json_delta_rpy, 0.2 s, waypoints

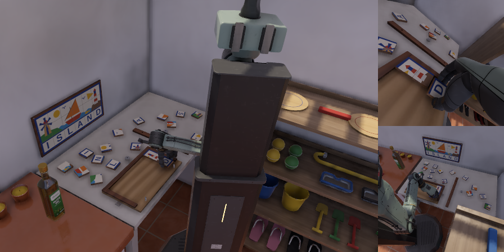R 234 243 51, 0 -1 -100, 87 -49 0, 51, tips 19 21 148, 30 91 150, 8 91 150, -13 51 67. Base. Camera -949 225 1145, 81 -6 -59, -1 -100 8

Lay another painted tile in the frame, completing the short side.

{"arm": {"position": {"x": -0.7, "y": 0.9, "z": -10.1}, "rotation": {"roll": 0.4, "pitch": 0.3, "yaw": 1.0}, "grip": 0.32, "thumb": {"thumb_x": 1.2, "thumb_y": 13.3, "thumb_z": -1.8}, "index": {"index_x": -0.5, "index_y": -5.9, "index_z": -0.7}, "middle": {"middle_x": -0.1, "middle_y": -6.8, "middle_z": -1.4}, "ring": {"ring_x": 0.0, "ring_y": -0.8, "ring_z": 0.5}}}
